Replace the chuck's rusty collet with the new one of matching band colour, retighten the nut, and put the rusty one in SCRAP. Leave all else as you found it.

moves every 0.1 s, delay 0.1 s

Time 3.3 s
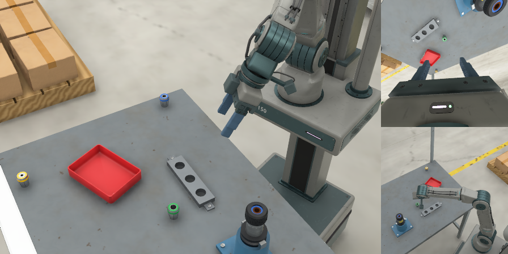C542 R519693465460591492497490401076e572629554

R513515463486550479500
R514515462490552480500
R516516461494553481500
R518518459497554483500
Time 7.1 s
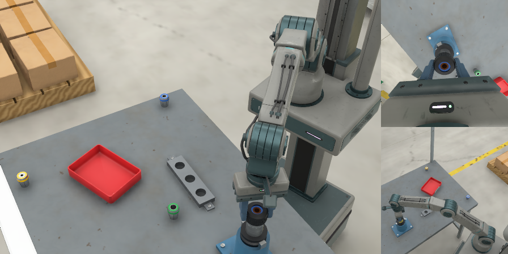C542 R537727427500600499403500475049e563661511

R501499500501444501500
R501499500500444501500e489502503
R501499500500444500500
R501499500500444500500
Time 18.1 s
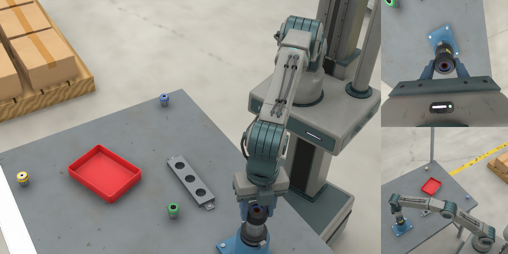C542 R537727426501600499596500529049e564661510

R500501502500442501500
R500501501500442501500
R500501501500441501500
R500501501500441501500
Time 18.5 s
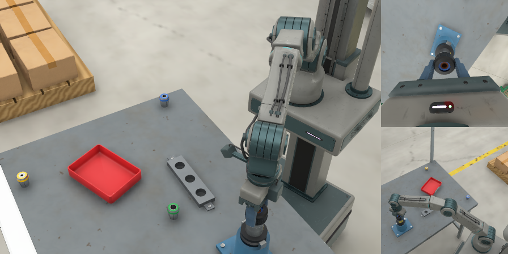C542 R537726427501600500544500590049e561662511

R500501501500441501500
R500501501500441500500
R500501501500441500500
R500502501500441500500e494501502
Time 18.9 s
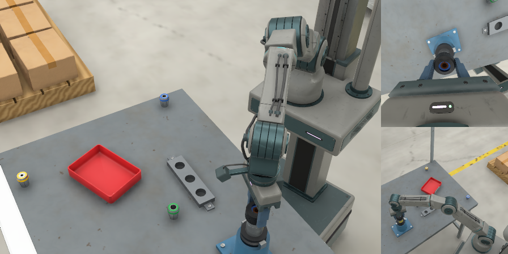C542 R537726427500600500463500593049e557662512

R500502501500442500500
R500502500500453500500
R500502500500468500500
R501503501501479500500e484507503
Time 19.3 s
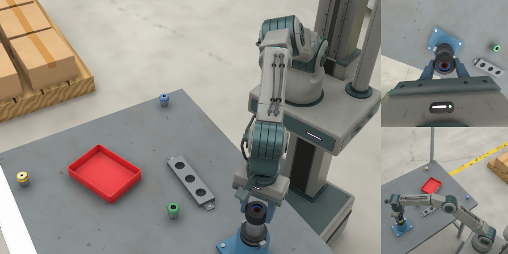C542 R537726427500600499409500541049e554663513

R501502500500485500500e475512504
R501502500500492500500
hold
hold
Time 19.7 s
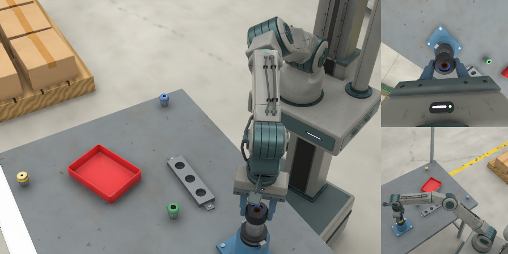C542 R537726427500600499402500519049e548666514

R500502500500500500512
hold
hold
hold
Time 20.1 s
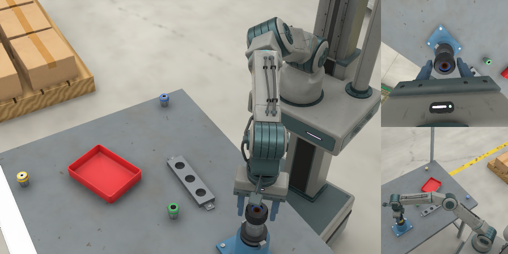C542 R537727427500600500402500518061e547666514

R500499501500503500500
R500499500500511500500
R500499500500523500500
R500500500500540500500
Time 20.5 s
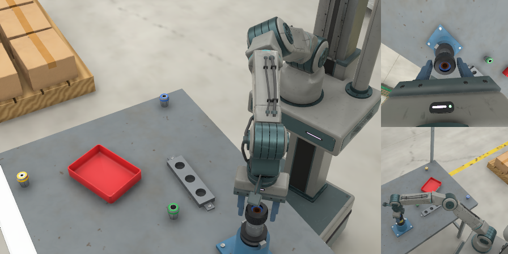C542 R537727427500600500403500524061e548666514

R501500500500552500500
R500500500500558500500
R499500500500559500500
R500500500500559500500
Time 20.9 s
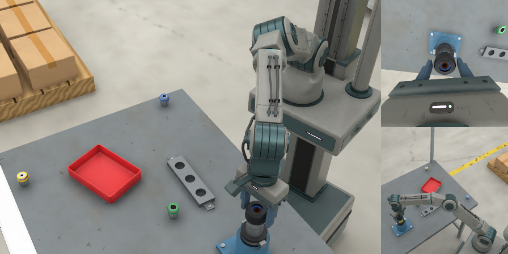C542 R537727427500600500438500579061e551665514

R500499501500558500500
R500499500500558500500
R499500500500559500500
R500500500500559500500
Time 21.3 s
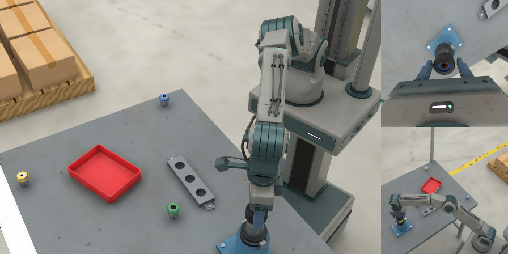C542 R537726427500600500516500599061e554663513

R500500501500559500500
R500500501500559500500
R500500500500559500500
R501500500500558500500
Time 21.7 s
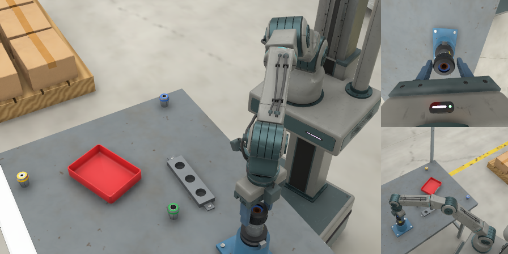C542 R537727427500600500584500555061e558662512

R500499500500558500500
R500500500500559500500
R500500500500559500500
R500500500500559500500
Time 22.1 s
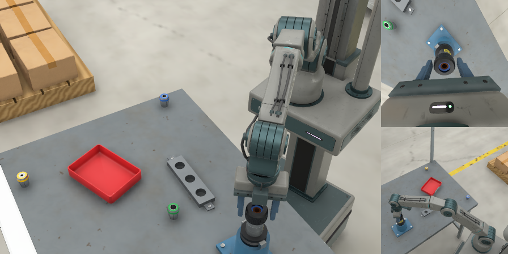C542 R537727427500600500597500476061e562662511

R500499500499559500500
R499500500499559500500
R500500501500558500500
R500500501500558500500
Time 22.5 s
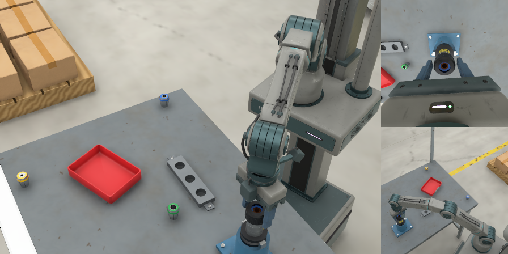C542 R537727427500600499548499412061e566661510

R500500500500559500500
R500500500500559500500
R500500500500559500500
R500500500499558500500
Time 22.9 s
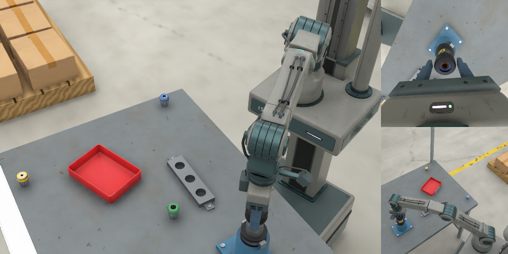C542 R537727427500600500468500405061e569662508

R500499500499559500500
R500499500500559500500
R499500500500559500500
R500500500500558500500
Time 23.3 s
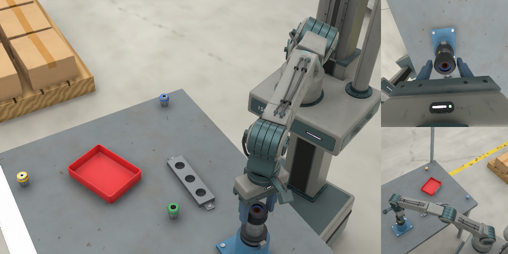C542 R537727427500600500409500460061e573662507

R500500501500552500500
R500500500500538500500
R499501500500525500500e509504496
R499500501500518500500e519509490
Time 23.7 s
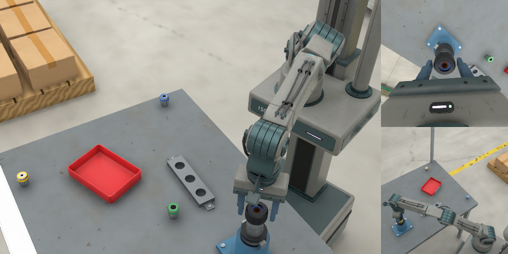C542 R537727427500600500404500529061e576664506

R501499500500511500500
Re510506496
hold
hold
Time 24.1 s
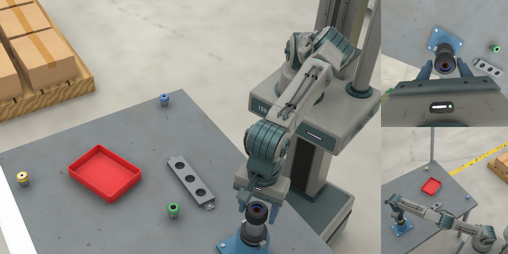C542 R537727427500600500411500545061e581666503

R500500500500499500460
R500500500500500500460
R499500500500500500460
R500500500500500500490
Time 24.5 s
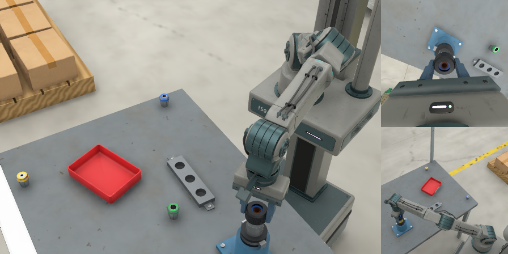C542 R537727427500600500410500544049e582667503

R500500500500499500490
R500500500500493500490
R500499500500483500500
R500499500500467500500
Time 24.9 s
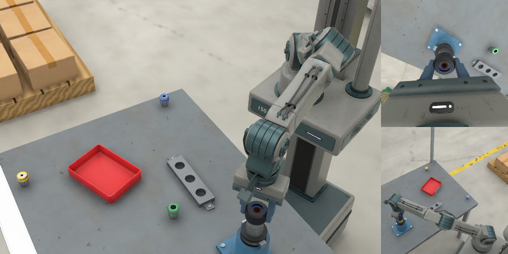C542 R537727427500600500408500539049e581667503

R500499500500452500500
R500499500500443500500
R500499500500441500500
R500499500500441500500
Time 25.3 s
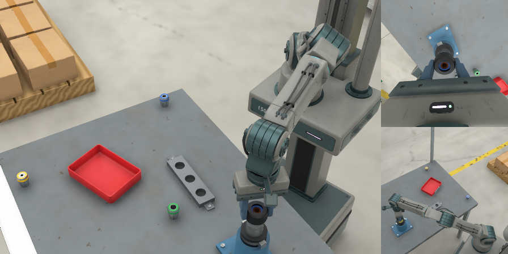C542 R537727427500600500404500473049e579665504

R501500500500441500500
R501500500500441501500
R501500500500441501500
R501500500500441501500
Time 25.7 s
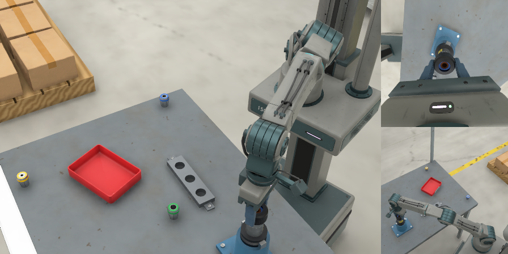C542 R537726427500600500455500411049e575663506

R501500501500441500500
R501500501500441500500
R501500501500441500500
R501500501501442500500e495499502
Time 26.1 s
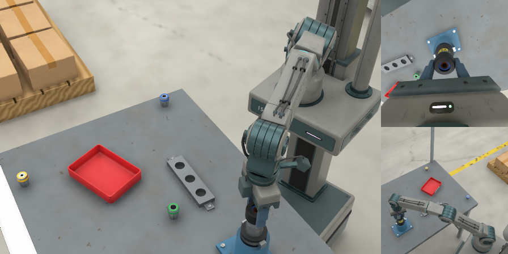C542 R537726426500600499535499406049e572662508

R501500501501442500500
R501500501501441500500
R501501501501441500500
R501501501501441501500
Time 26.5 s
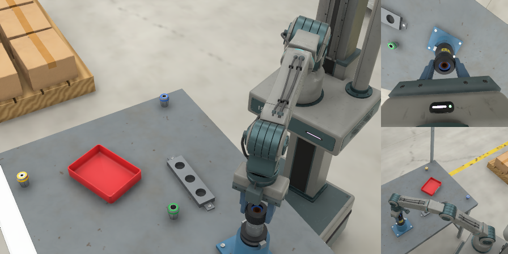C542 R537726426500600499593499463049e569661509

R501501502501441501500
R501501502501441501500
R501501502501441501500
R501501501501441501500
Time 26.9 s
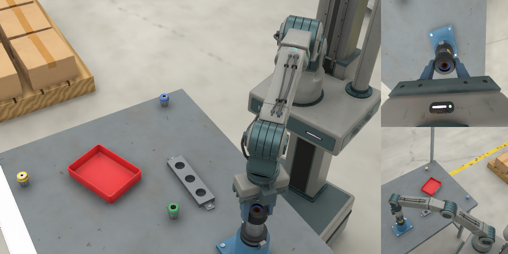C542 R537726426500600499590500543049e565661510

R500501501500441501500
R500501501500441501500
R500501501500441500500
R500501501500441500500
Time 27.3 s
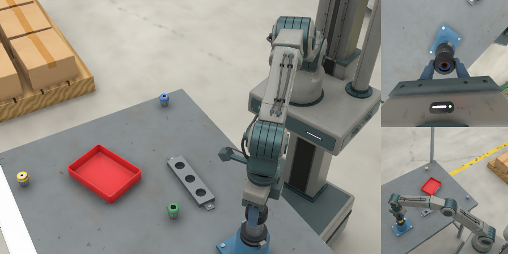C542 R537726427500600500529500596049e561661511

R500501501500442500500
R500501501500442500500
R500501500500441500500
R500502500500441500500
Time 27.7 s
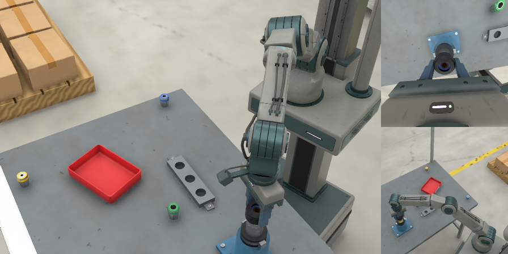C542 R537726427500600500450500587049e557662512

R501502500500443500500
R501502500500456500500
R501502500500471500500
R501503500501480500500e483510503
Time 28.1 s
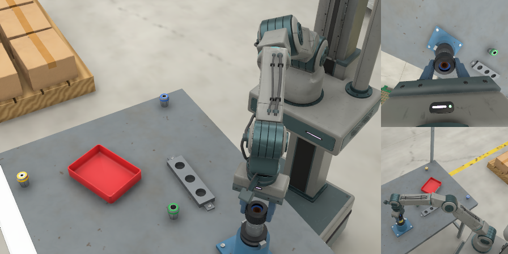C542 R537726427500600500406500534049e553663513

R501502500500486500500e477513504
R501502500500493500500
R501502500500498500500
hold
